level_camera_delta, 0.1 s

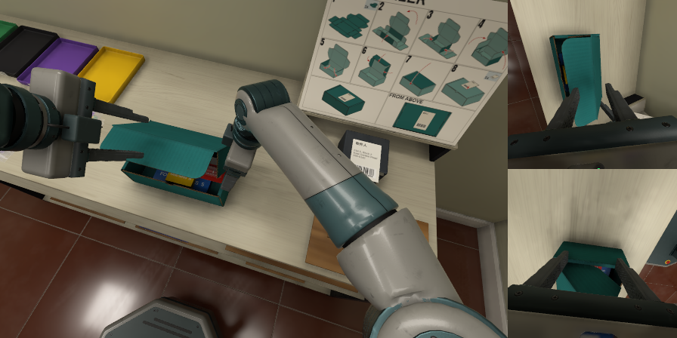R -49 539 269, -25 97 7, -28 0 -96, 101. L -217 372 249, 22 86 46, 17 -50 85, 56. Base. Camera 629, 0 90 44, 100 0 0

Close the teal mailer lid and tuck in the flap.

R501513499500500498500 L524498498513501509500 B500500500
